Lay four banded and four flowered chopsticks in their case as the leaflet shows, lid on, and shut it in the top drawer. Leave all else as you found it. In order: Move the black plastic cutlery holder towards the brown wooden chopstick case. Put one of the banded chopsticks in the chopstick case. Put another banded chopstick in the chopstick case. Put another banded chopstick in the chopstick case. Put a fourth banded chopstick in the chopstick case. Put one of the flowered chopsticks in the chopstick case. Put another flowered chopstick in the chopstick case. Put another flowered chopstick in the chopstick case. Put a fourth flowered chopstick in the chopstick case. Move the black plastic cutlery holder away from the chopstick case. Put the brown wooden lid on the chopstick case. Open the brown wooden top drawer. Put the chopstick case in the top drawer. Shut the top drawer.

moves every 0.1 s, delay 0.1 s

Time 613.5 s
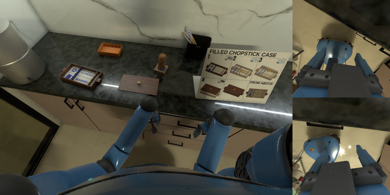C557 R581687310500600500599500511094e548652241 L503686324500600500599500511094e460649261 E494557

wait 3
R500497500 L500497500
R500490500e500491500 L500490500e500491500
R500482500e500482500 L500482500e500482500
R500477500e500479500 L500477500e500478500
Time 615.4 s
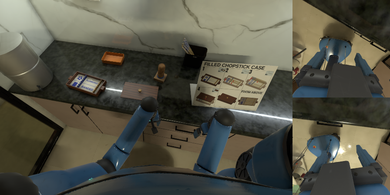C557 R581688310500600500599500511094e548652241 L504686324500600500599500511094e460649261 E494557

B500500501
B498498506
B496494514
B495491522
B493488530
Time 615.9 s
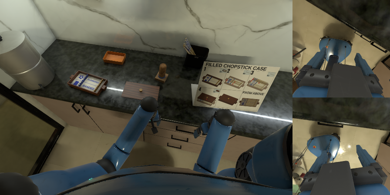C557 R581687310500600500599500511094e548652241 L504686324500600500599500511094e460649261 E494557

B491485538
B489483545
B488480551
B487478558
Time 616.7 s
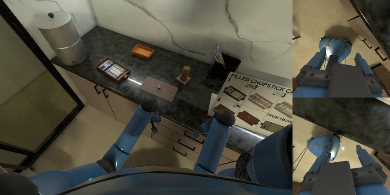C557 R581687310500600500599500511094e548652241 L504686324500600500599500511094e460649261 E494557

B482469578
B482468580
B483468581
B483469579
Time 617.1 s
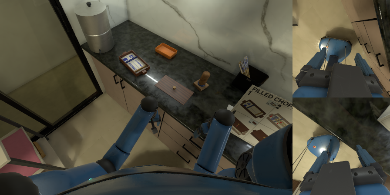C557 R581687310500600500599500511094e548652241 L504686324500600500599500511094e460649261 E494557

B483469579
B483470577
B483471575
B484472571
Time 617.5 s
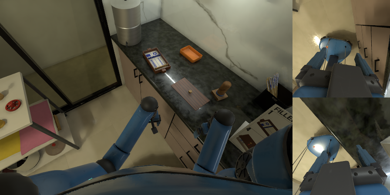C557 R581688310500600500599500511094e548652241 L504686324500600500599500511094e460649261 E494557

B485474567
B486476562
B487478556
B488481550
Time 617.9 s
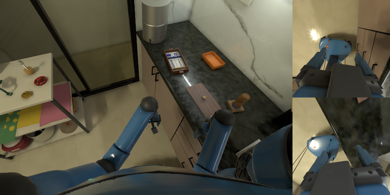C557 R581688310500600500599500511094e547652242 L504686324500600500599500511094e460649261 E494557

B490484543
B492486536
R499499500 B493489529
B495492521
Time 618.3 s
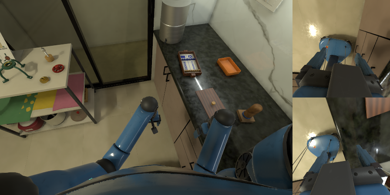C557 R581687310500600500599500511094e548652242 L504686324500600500599500511094e460649261 E494557

B497495512
hold
hold
R501498501501501500460 L497499501501500500460
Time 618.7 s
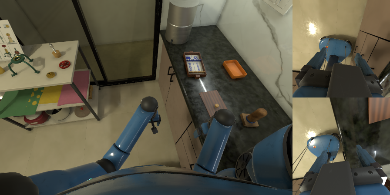C557 R581687310500600500599500511094e547652241 L503686324500600500599500511094e459649261 E494557

R508491505504503498460 L488495502503500500460
R518481511508506495460 L476490505507500500460
R529470518513510493500 L460485508511500500500
R538463522517513491460 L449480510513500500500
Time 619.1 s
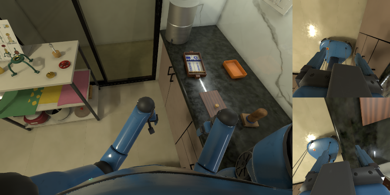C557 R585683313503600506600496506080e548652242 L498684325500600506599499511094e457650258 E494557

R544461522516515491500 L444478510512500501460
R548463520513516493500 L442478510511500503460
R552467517510517495500 L441478511509499504467
R555472514508517496500 L442478511508499505500
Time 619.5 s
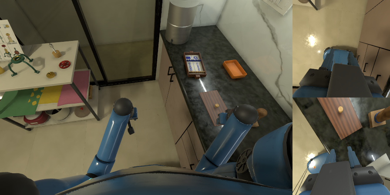C557 R604666323519594527597486481040e553652252 L474674330499597524599498510038e449652249 E494557

R558475510507517497500 L442477510508499505500
R558476505505517499500 L442477510507499504500
R559478500504517500500 L441477510508499503500
R559481496504517500500 L441477510509499503500
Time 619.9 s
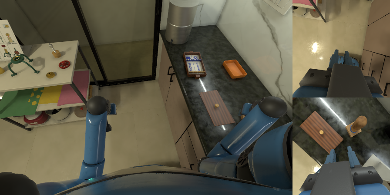C557 R629655327530591530588486455040e567650265 L448664334494593535599502512020e446652246 E494557

R559484491503517501500 L442477510509500504500
R559486487502516502500 L445477510509500503500
R558488483501516503500 L456482508508499502500
R557491479500517505500 L468487506506499502500
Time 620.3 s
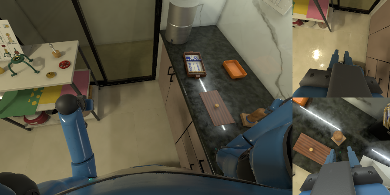C557 R656647324535590527574491434040e584644273 L423654338491588547599504512020e444652249 E494557

R555494474500517506500 L483493503
R553496470500516507500 L495497501501500501500
R551498466499516508500
R549500464499516508500
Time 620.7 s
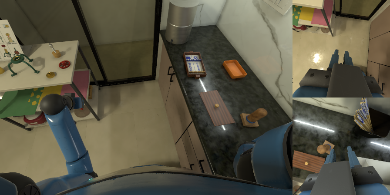C557 R681644313532593518555497417040e603634275 L414651339489585552599505513020e442652251 E494557

R547503461500516507500
R544506458500516506500
R541509455501515504500 L499500500
R538513454502515502500
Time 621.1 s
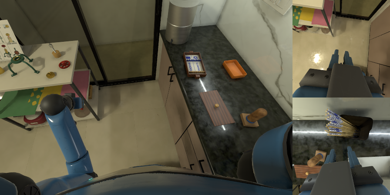C557 R703645296524596511533502406040e618622270 L414651339489585552599505513020e442652251 E494557

R534518454502515501500
R530521455501514500500
R523519464501511499500
R516514475501508499500
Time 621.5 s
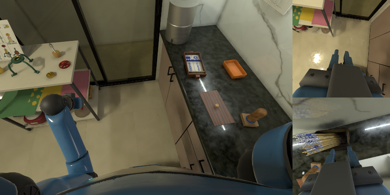C557 R719652275524597508511506401040e627613261 L414651339489585552599505513020e442652251 E494557

R508508487
R502503497500501499500
R499500501
R499500501
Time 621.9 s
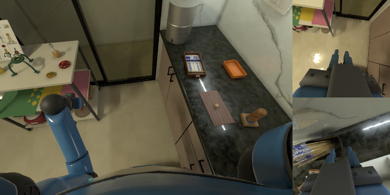C557 R723656268525596507504507400040e629611258 L414651339489585552599505513020e442652251 E494557

hold
hold
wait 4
R500499501
hold
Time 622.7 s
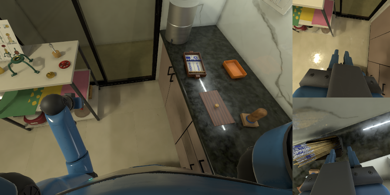C557 R723656269526596507504507400040e629611258 L414651339489585552599505513020e442652251 E494557

R500500500
hold
R499502500
R497511501500498500500
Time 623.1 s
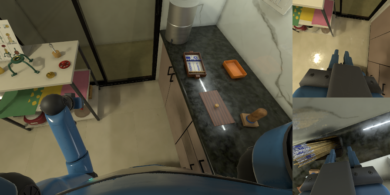C557 R723656269526596507504507400040e629611258 L414651339489585552599505513020e442652251 E494557

R496522502500497500500
R497528502500497500500
R499528503500498500500
R502525502500499500500
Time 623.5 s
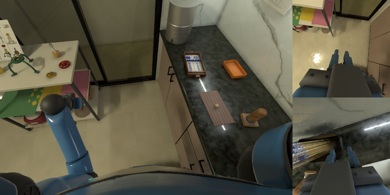C557 R722666270525596508508506401040e628613258 L414651339489585552599505513020e442652251 E494557

R504522502
R505519502
R505518501
R503510500
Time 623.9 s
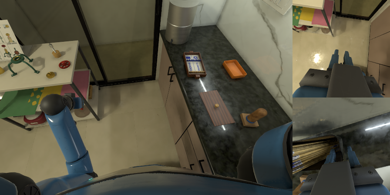C557 R724676271525597508508506401040e629611259 L414651339489585552599505513020e442652251 E494557

hold
hold
R499500500500500500460
hold
hold
